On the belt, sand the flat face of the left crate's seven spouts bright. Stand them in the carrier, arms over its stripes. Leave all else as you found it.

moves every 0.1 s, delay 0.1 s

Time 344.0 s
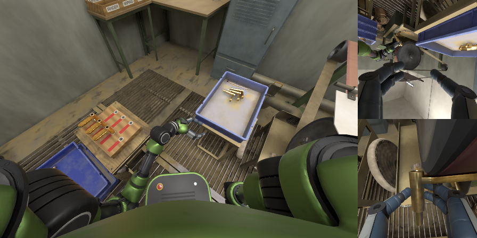C559 R661699277541574553579500439020t500481645i512519646m488518646e566660244 L533652322594535501498503600051t500535645i512466646m488467647e443660232 E496558

hold
hold
hold
hold
hold
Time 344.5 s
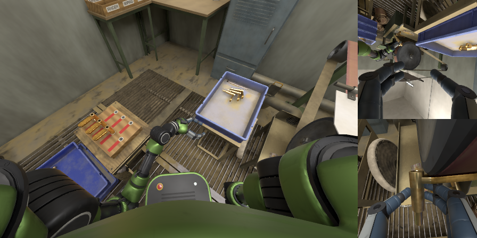C559 R661699277541574553579500439020t500481645i512519646m488518646e566660244 L533652322594535501498503600051t500535645i512466646m488467647e443660232 E496558

hold
hold
hold
hold
hold
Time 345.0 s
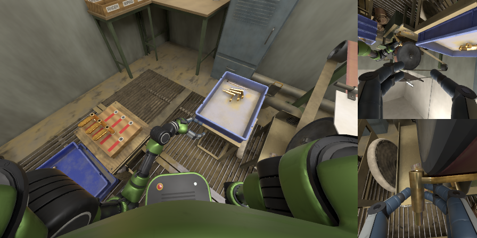C559 R661699277541574553579500439020t500481645i512519646m488518646e566660244 L533652322594535501498503600051t500535645i512466646m488467647e443660232 E496558

hold
hold
hold
hold
hold
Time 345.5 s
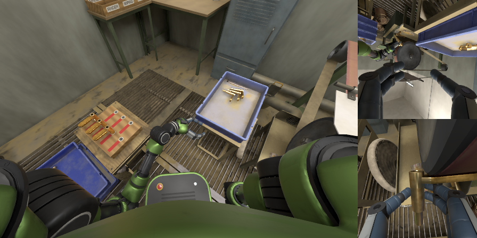C559 R661699277541574553579500439020t500481645i512519646m488518646e566660244 L533652322594535501498503600051t500535645i512466646m488467647e443660232 E496558

hold
hold
hold
hold
hold
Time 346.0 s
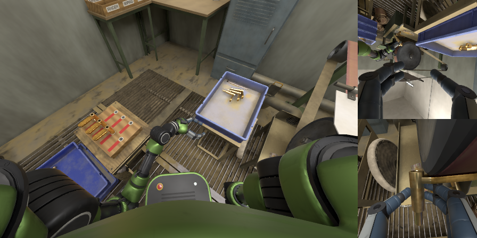C559 R661699277541574553579500439020t500481645i512519646m488518646e566660244 L533652322594535501498503600051t500535645i512466646m488467647e443660232 E496558

hold
hold
hold
hold
R500497500
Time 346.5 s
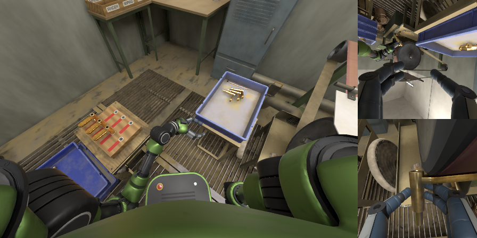C559 R661699277541574553579500439020t500481645i512519646m488518646e566660244 L533652322594535501498503600051t500535645i512466646m488467647e443660232 E496558

R500499501
R501501503
R502502504
R503503504
R503503504
